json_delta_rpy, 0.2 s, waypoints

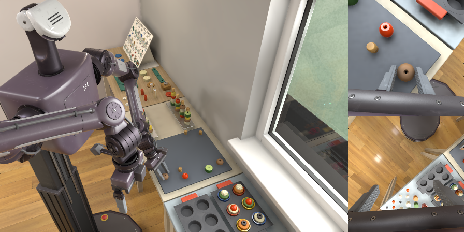R 389 -213 478, 0 0 -100, 0 100 0, 110. L 351 197 33, 48 -12 -87, -24 -97 0, 38. Base. Camera 636 -639 1166, -21 73 -65, 96 27 0

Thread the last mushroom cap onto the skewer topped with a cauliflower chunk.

{"right": {"position": {"x": 0.2, "y": 0.5, "z": 0.0}, "rotation": {"roll": 0.0, "pitch": -0.1, "yaw": 0.0}}, "left": {"position": {"x": -5.5, "y": 9.5, "z": 18.1}, "grip": 0.32}, "base": {"forward": 0.0, "left": -0.1, "turn_left": 0.0}}
